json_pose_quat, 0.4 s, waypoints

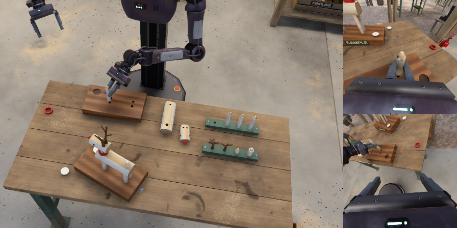R 318 -457 261, 52 44 -73, 32 -89 -31, 110. L 544 -119 129, 72 -42 -54, -51 -86 0, 17. Base. Camera 1550 259 1547, -55 -3 -83, -15 99 6
{"right": {"position": [0.318, -0.457, 0.261], "rotation": [0.205, -0.924, -0.106, -0.304], "gripper": 0.110}, "left": {"position": [0.544, -0.119, 0.129], "rotation": [0.125, 0.848, -0.231, 0.460], "gripper": 0.017}, "base": [0.000, 0.000, 0.000]}

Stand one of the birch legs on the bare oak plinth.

{"right": {"position": [0.318, -0.456, 0.261]}, "left": {"position": [0.543, -0.119, 0.105], "gripper": 0.009}}
